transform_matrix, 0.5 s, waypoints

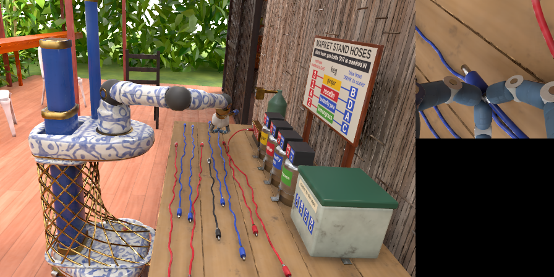R 547 218 55, 2 61 -79, -1 -79 -61, 7, tips 0 -12 130, 10 5 132, -11 4 133. Base. Camera 383 -1339 606, 7 93 -36, 100 -4 7
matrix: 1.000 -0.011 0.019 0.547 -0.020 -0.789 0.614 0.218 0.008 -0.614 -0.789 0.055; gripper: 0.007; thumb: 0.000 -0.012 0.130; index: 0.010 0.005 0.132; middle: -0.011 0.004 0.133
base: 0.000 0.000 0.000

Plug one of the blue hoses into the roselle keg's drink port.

matrix: 0.876 -0.372 0.306 0.570 -0.481 -0.693 0.537 0.108 0.012 -0.618 -0.786 0.124; gripper: 0.000; thumb: 0.000 -0.006 0.128; index: -0.003 -0.002 0.123; middle: 0.002 -0.001 0.124
